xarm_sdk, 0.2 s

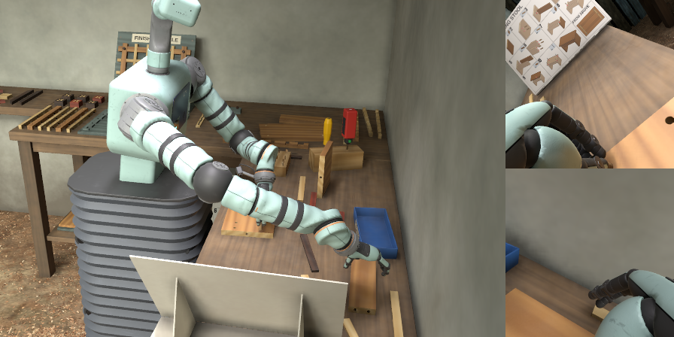R 661 -313 66, 2 42 -91, 100 -4 0, 81, tips 13 -7 104, 18 87 105, 3 87 105. L 363 -89 44, 1 -8 -100, -17 98 -8, 0, tips 13 -34 104, 18 -45 105, 3 -45 106. Base. Camera 549 -1581 893, -13 90 -41, 99 15 2
right.set_servo_cartesian([661.4, -312.6, 65.5, 179.8, -25.1, 87.7])
right.set_gripper_position(850)
right.move_thumb(12.6, -7.4, 104.2)
right.move_index(17.7, 86.8, 105.1)
right.move_middle(3.4, 86.5, 105.4)
left.set_servo_cartesian([362.5, -89.2, 44.1, -175.5, 0.1, -170.2])
left.set_gripper_position(0)
left.move_thumb(13.3, -33.9, 104.1)
left.move_index(17.6, -44.7, 104.8)
left.move_middle(3.0, -45.1, 105.6)
base.move(0.0, 0.0, 0.0)

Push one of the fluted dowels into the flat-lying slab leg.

right.set_servo_cartesian([661.5, -312.7, 65.3, 179.8, -25.1, 87.7])
right.move_thumb(12.7, -7.5, 104.1)
right.move_index(17.7, 86.9, 105.1)
right.move_middle(3.4, 85.8, 104.8)
left.set_servo_cartesian([363.0, -89.6, 43.0, -175.5, 0.0, -170.2])
left.set_gripper_position(94)
left.move_thumb(12.8, -26.8, 104.6)
left.move_index(17.6, -51.8, 105.2)
left.move_middle(3.1, -52.1, 105.0)
base.move(0.0, -0.1, 0.0)
